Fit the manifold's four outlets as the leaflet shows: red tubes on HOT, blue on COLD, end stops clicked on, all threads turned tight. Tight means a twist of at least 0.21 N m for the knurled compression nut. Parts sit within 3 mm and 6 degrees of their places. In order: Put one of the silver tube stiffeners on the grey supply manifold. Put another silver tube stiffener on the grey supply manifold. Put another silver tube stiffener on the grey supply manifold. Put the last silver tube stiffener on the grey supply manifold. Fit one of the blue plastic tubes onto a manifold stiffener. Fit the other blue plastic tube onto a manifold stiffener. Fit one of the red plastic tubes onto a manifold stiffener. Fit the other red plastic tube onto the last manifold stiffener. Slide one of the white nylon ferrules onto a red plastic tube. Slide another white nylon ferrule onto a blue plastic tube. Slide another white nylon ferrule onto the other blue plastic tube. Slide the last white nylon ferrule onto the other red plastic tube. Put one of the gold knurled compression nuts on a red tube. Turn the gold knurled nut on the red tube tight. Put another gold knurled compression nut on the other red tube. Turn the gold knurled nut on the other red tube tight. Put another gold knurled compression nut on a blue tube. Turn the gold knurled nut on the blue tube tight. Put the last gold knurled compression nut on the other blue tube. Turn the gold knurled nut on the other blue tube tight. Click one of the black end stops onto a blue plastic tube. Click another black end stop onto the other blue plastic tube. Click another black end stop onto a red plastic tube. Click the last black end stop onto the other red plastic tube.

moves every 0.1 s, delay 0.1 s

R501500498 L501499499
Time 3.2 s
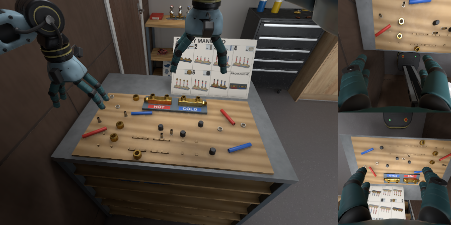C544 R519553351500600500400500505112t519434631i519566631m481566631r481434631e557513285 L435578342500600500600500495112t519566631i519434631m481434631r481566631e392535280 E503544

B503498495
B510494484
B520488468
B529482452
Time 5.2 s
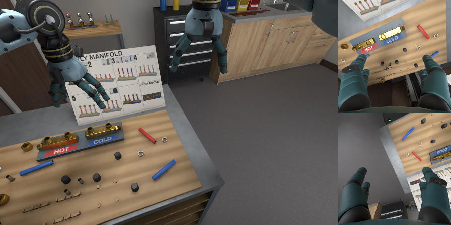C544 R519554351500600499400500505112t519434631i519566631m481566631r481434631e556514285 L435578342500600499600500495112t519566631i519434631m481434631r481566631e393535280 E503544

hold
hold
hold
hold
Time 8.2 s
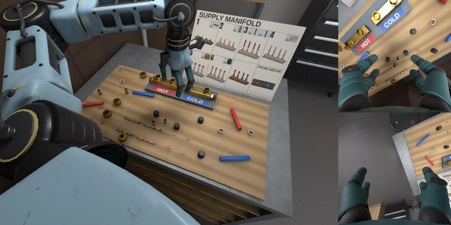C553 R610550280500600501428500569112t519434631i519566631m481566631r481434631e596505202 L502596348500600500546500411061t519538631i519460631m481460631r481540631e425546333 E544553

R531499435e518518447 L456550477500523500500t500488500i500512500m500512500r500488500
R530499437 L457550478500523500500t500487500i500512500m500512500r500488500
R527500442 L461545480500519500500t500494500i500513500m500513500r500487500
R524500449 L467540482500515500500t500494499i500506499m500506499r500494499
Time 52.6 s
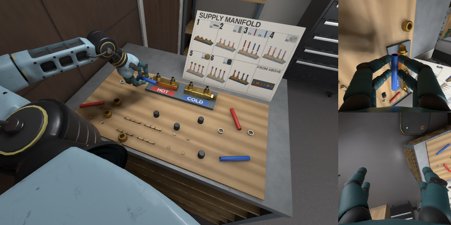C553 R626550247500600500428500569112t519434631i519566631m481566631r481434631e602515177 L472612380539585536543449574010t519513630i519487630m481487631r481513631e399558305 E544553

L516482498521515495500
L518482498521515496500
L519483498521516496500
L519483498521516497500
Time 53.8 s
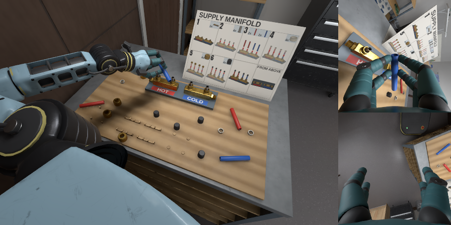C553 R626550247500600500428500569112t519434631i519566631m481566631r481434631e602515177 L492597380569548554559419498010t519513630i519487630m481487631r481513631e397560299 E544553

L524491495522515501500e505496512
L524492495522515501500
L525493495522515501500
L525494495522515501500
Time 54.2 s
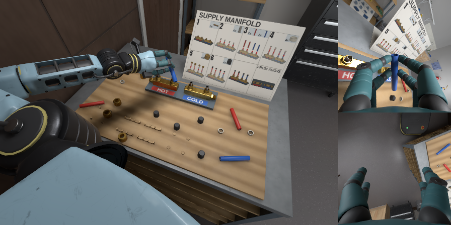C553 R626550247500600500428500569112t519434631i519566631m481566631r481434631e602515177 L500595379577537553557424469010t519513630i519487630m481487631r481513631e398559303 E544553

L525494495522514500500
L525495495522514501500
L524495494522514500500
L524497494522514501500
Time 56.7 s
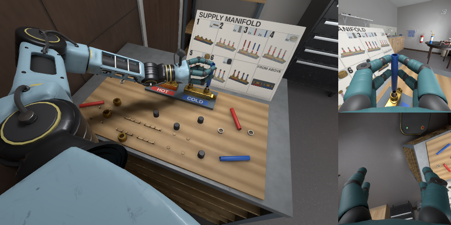C553 R626550247500600500428500569112t519434631i519566631m481566631r481434631e602515177 L537597371599501512512499401010t519513630i519487630m481487631r481513631e426555334 E544553

L499505499
L499504499
L499504499
L499505499
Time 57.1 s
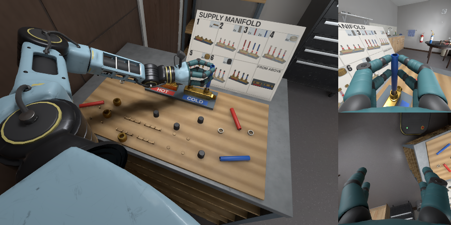C553 R626550247500600500428500569112t519434631i519566631m481566631r481434631e602515177 L537598371599501512512499401010t519513630i519487630m481487631r481513631e426555334 E544553

L500507499
L500509499
L500510499
L500510499
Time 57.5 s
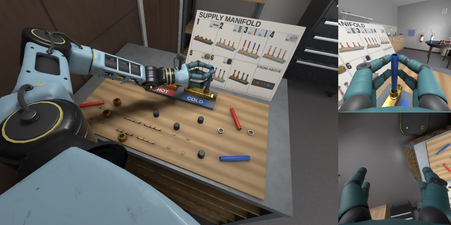C553 R626550247500600500428500569112t519434631i519566631m481566631r481434631e602515177 L537601371599501512512499401010t519513630i519487630m481487631r481513631e428556335 E544553

L499510499
L499509499
L499507499
L500505499
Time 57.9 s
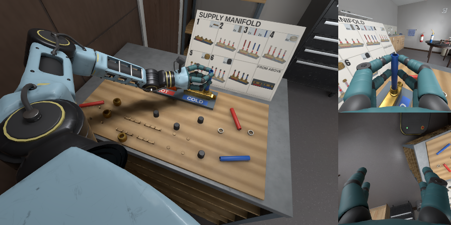C553 R626550247500600500428500569112t519434631i519566631m481566631r481434631e602515176 L537604371599501512512499401010t519513630i519487630m481487631r481513631e429557335 E544553

L500503499
hold
hold
L499500499
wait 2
Lt500489496i500517492m500519491
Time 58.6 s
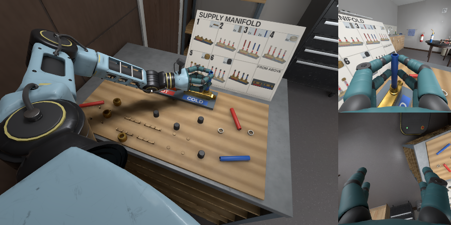C553 R626550247500600500428500569112t519434631i519566631m481566631r481434631e602515177 L537605371599501512512499401011t519514630i519487630m481487631r481513631e430557336 E544553

Lt500492497i500513494m500515493r500485493
Lt500497499i500504498m500505498r500495498
Lt500501500i500499500m500499500r500501500
L500500499501500500500t500503500i500497500m500497500r500503500
L498498499t500505500i500496500m500496500r500504500
L491490498
L483480497500500500500t500502500i500497500m500497500r500503500
L476472496t500501500i500498500r500503500
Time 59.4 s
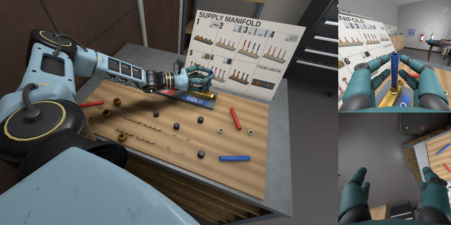C553 R626550247500600500428500569112t519434631i519566631m481566631r481434631e602514176 L536604371599501512512500401020t519519630i519483631m481482631r481517631e427557334 E544553

L474470493499500500500i500498500m500498500
L485478484497502501500
L499489473494502503500t500501500
L511500464490502507500
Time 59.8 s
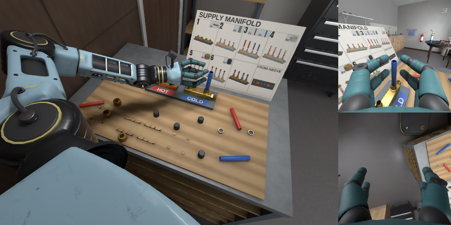C553 R626550247500600500428500569112t519434631i519566631m481566631r481434631e602515177 L530596368599502512512498401022t519519631i519481631m481480631r481520631e418555329 E544553

L517507460488500513500
L519511459487498518500
L519512458489498522500
L518513458491500524500
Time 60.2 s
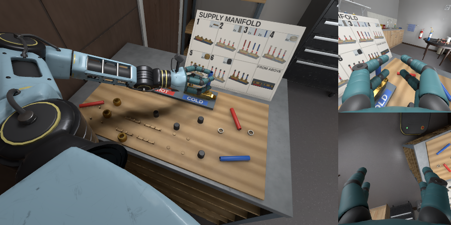C553 R626550247500600500428500569112t519434631i519566631m481566631r481434631e602514177 L534598358598514511513489402023t519520631i519480631m481480631r481520631e417554327 E544553

L518514458493502526500
L518515460495504527500
L518515462497504527500
L518514463500506527500e531500520
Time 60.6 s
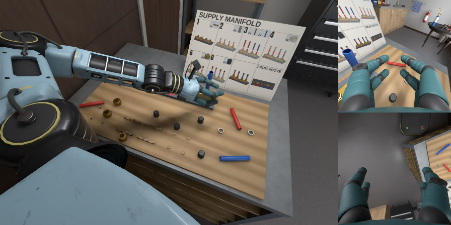C553 R626550247500600500428500569112t519434631i519566631m481566631r481434631e602515177 L541604344589544508516484403023t519520631i519480631m481480631r481520631e421553331 E544553

L517513465501506526500
L516513466503507526500
L516513467504508526500
L516513468504508526500
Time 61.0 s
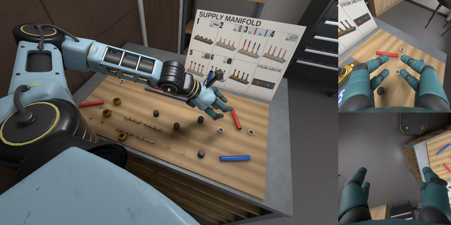C553 R626549247500600500428500569112t519434631i519566631m481566631r481434631e602514177 L545608335576565503514488402023t519520631i519480631m481480631r481520631e429553336 E544553

L516514468504508526500
L516513468505507526500
L516513468505507526500
L516513468505506526500
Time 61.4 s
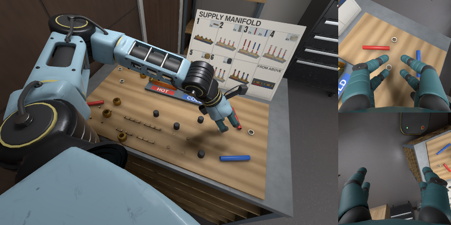C553 R626549247500600500428500569112t519434631i519566631m481566631r481434631e602514177 L550614323552586501507497400023t519520631i519480631m481480631r481520631e452550343 E544553

L516514469504504526500
L516514469503502527500
L516515469501501526500
L516515468499500524500
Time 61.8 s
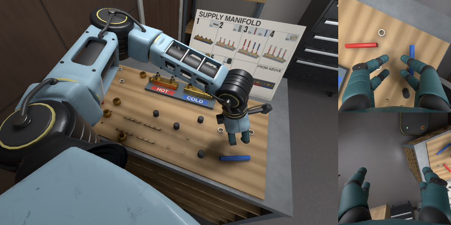C553 R626549247500600500428500569112t519434631i519566631m481566631r481434631e601514177 L555619314525597503503503400023t519520631i519480631m481480631r481520631e476548342 E544553

L515516468498499521500
L512516473498499515500
L509515479498500510500
L504511487
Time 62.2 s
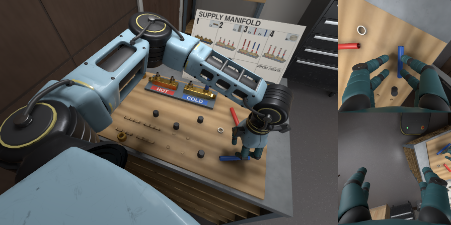C553 R626550247500600500428500569112t519434631i519566631m481566631r481434631e601514177 L559624305503600501503501400023t519520631i519480631m481480631r481520631e492550336 E544553

L501506493
hold
hold
hold
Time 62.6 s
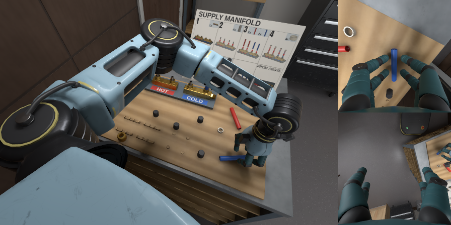C553 R626549247500600500428500569112t519434631i519566631m481566631r481434631e601514177 L560626302500600500502500400023t519520631i519480631m481480631r481520631e494551335 E544553

hold
hold
L498500501
hold
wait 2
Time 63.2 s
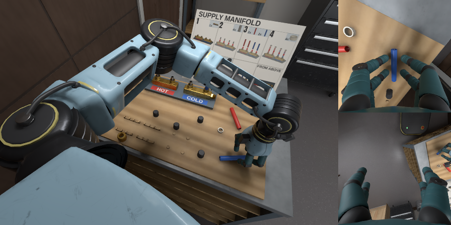C553 R626550247500600500428500569112t519434631i519566631m481566631r481434631e601514177 L560626303500600500502500400023t519520631i519480631m481480631r481520631e494552335 E544553

hold
L498505501
L498510501
L498514501
L499515500
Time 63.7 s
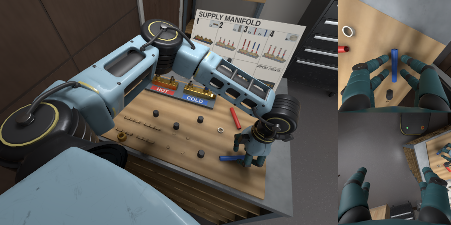C553 R626550247500600500428500569112t519434631i519566631m481566631r481434631e601514177 L560627303500600500502500400023t519520631i519480631m481480631r481520631e494552335 E544553

L499513500
L499510500
hold
hold
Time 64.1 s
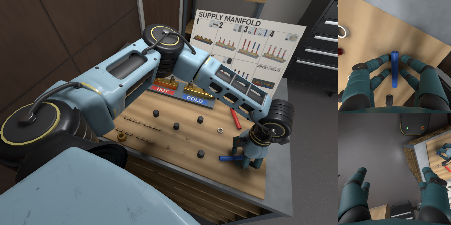C553 R626550247500600500428500569112t519434631i519566631m481566631r481434631e601514177 L560632303500600500502500400023t519520631i519480631m481480631r481520631e494555334 E544553

hold
L499500500
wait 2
Lt500496500i500504500m500505500r500495500
hold
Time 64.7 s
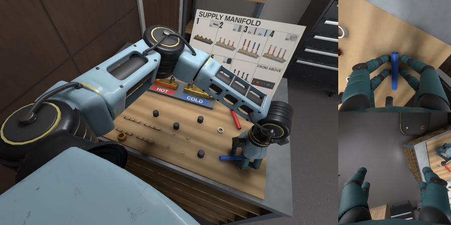C553 R626550247500600500428500569112t519434631i519566631m481566631r481434631e601514177 L560633303500600500502500400022t519519631i519481631m481481631r481519631e494555334 E544553

Lr500495500
Lt500496500i500504500m500505500r500495500
Li500504500m500505500r500495500
Lt500496500i500504500m500501500r500499500
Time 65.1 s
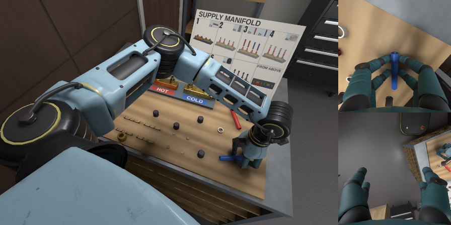C553 R626550247500600500428500569112t519434631i519566631m481566631r481434631e601514177 L560633303500600500502500400013t519515631i519485631m481486631r481514631e494555334 E544553

Lt500499499i500503499m500504498r500495498
L498499500t500494498i500510496m500512495r500488495
L497492503500500499500t500490495i500517492m500519491r500481491
L495484508500500498500t500489495i500518492m500520491r500481491
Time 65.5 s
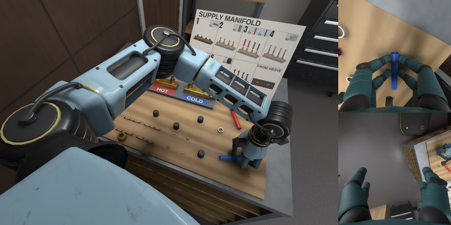C553 R626550247500600500428500569112t519434631i519566631m481566631r481434631e601514177 L560632303500600500502500400010t519513630i519487630m481487631r481513631e494555334 E544553

L490476518500499494500
L484473527498499489500
L481473533496498484500
L480475535494498479500
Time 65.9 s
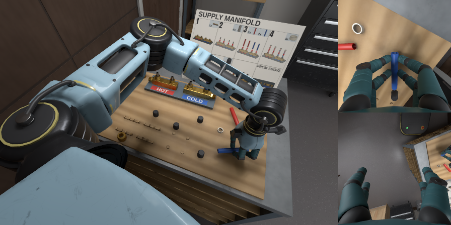C553 R626550247500600500428500569112t519434631i519566631m481566631r481434631e601514177 L557626309507600500503499400010t519513630i519487630m481487631r481513631e487552338 E544553

L480476534492497477500
L481478533492495476500e426500509
L481479531492494476500
L482480531493492476500
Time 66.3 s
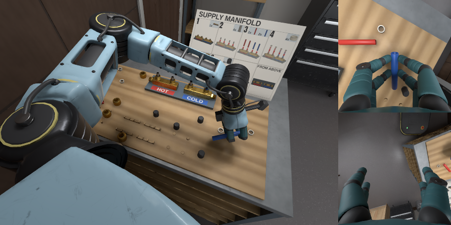C553 R626550247500600500428500569112t519434631i519566631m481566631r481434631e602515176 L552618320535593492506489401010t519513630i519487630m481487631r481513631e460551343 E544553

L482481530493491476500
L481482530494490476500
L481482529495490475500
L480482529497490475500
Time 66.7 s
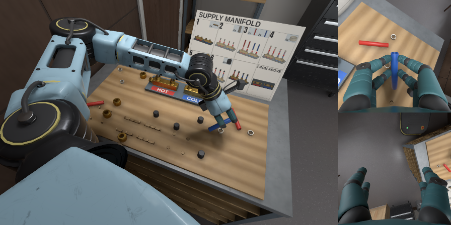C553 R626550247500600500428500569112t519434631i519566631m481566631r481434631e602515176 L547612330559580490512480403010t519513630i519487630m481487631r481513631e439553340 E544553

L480482530498489475500
L480483530500489476500
L480483531501488476500
L479483532503488476500
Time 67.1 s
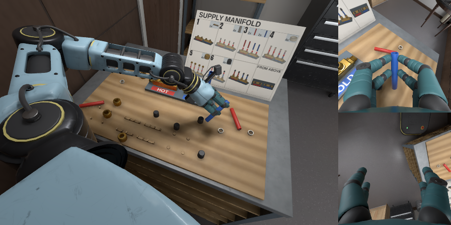C553 R626550247500600500428500569112t519434631i519566631m481566631r481434631e602515177 L542606340579561498517474405010t519513630i519487630m481487631r481513631e424554333 E544553

L478483532505488476500
L479483531507489477500
L482485527508491481500
L485489524508492485500
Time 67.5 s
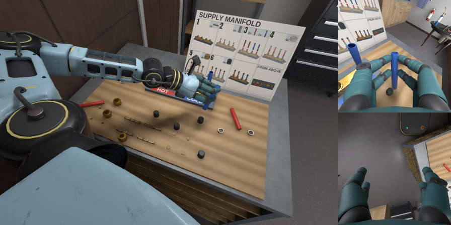C553 R626550247500600500428500569112t519434631i519566631m481566631r481434631e602515177 L536601349590542510522475406010t519513630i519487630m481487631r481513631e417553328 E544553

L487491520507494488500
L488492518506495490500
Re500500500 L486491520508494488500e493503493
L483489526512493486500
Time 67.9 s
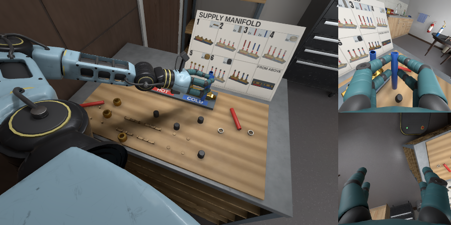C553 R626550247500600500428500569112t519434631i519566631m481566631r481434631e602515177 L532597357594527520526479406009t519513630i519487630m481487631r481513631e413553324 E544553

L480488532515491484500
L478490535517490484500
L478494537517490487500
L479499538516491491500
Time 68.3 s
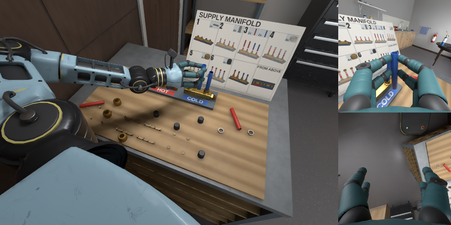C553 R626550247500600500428500569112t519434631i519566631m481566631r481434631e602515177 L527594366595509531531489406009t519512629i519487630m481487631r481513630e412554323 E544553

L483505532512493495500
L488511524508495499500
L492511514504496501500
Lt500491497i500518492
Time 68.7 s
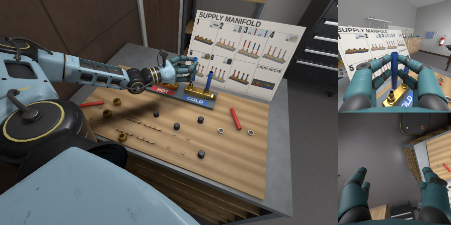C553 R626550247500600500428500569112t519434631i519566631m481566631r481434631e602515177 L522596376593500538538499407009t519512629i519487630m481487631r481513630e413554324 E544553

hold
hold
hold
hold
hold
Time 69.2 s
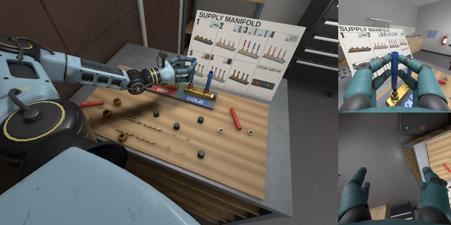C553 R626550247500600500428500569112t519434631i519566631m481566631r481434631e602515177 L521597377592500539539500408009t519513630i519487630m481487631r481513630e414555325 E544553

hold
L500499498
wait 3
L500502499
L500504498499500500500
L500506498
L500506498
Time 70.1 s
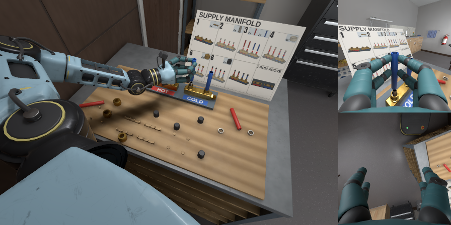C553 R626550247500600500428500569112t519434631i519566631m481566631r481434631e602515177 L521598377592500539539499408009t519513630i519487630m481487631r481513630e414555326 E544553

L500505499
L500504499
L500504499
L500505499
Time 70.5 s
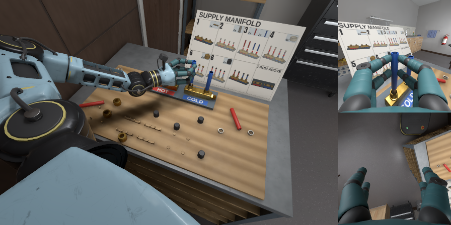C553 R626550247500600500428500569112t519434631i519566631m481566631r481434631e602515177 L521599377592500539539499408009t519513630i519487630m481487631r481513630e415555326 E544553

L499507499
L499509499
L499510499
L500510499
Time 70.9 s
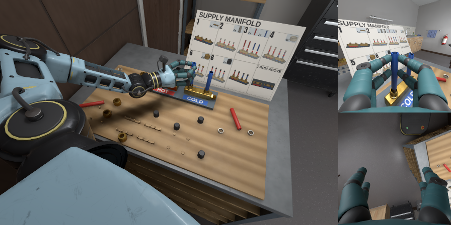C553 R626550247500600500428500569112t519434631i519566631m481566631r481434631e602515177 L521602377592500539539499408009t519513630i519487630m481487631r481513630e416555327 E544553

L500510499
L500509499
L499508499
L500506499
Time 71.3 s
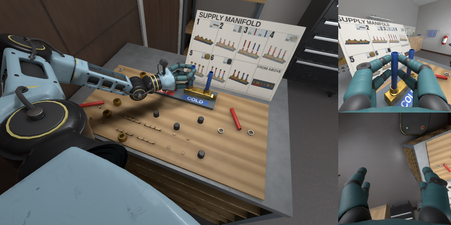C553 R626550247500600500428500569112t519434631i519566631m481566631r481434631e602515177 L521605377592500539539499408009t519513630i519487630m481487631r481513630e418556328 E544553

hold
hold
hold
Lt500493497i500513494m500515493r500486494
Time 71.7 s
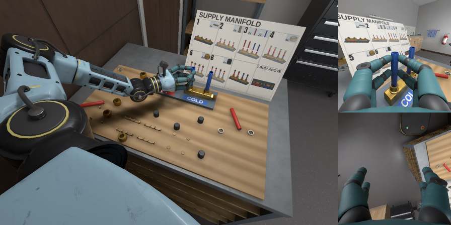C553 R626550247500600500428500569112t519434631i519566631m481566631r481434631e602515177 L521606377592500539539499408009t519513630i519487630m481487631r481513630e419556329 E544553

Lt500498499i500504498m500505498r500495498
Lt500501500i500499500m500499500r500501500
L499498499t500503500i500497500m500497500r500503500
L496489498t500504500i500496500m500496500r500504500
L493476496i500497500
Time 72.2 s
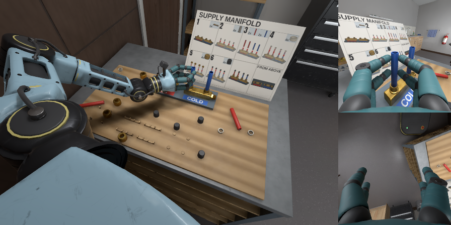C553 R626550247500600500428500569112t519434631i519566631m481566631r481434631e602515177 L521606377592501539539499408015t519516630i519485630m481484631r481515631e418556329 E544553

L489460494i500497500m500497500r500503500
L486450493t500502501r500503500
L487448492i500498500m500498500
L491454492500501499500
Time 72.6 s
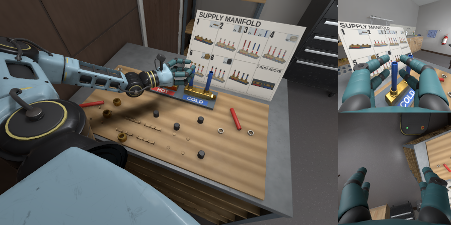C553 R626550247500600500428500569112t519434631i519566631m481566631r481434631e602515177 L518595376592501540540499408021t519519631i519482631m481481631r481519631e409553321 E544553

L505465489498504499500t500501500
L519475486495506499500
L529483483489507501500
L534489481484507504500
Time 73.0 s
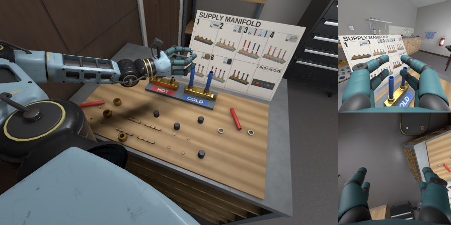C553 R626550247500600500428500569112t519434631i519566631m481566631r481434631e602515177 L520584372593502536536496407023t519520631i519480631m481480631r481520631e408552319 E544553

L535492480480506507500
L534495480478506509500
L533498481478504511500
L533500481478503512500
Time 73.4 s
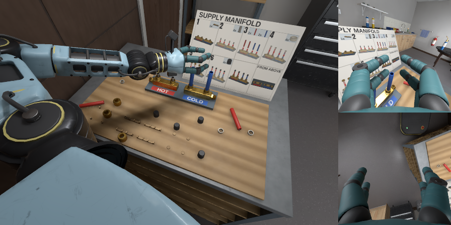C553 R626550247500600500428500569112t519434631i519566631m481566631r481434631e602515177 L530582367595513529531481407023t519520631i519480631m481480631r481520631e410552322 E544553

L533503482479502514500
L532506482479500515500
L531509483480499516500
L529511484481498517500
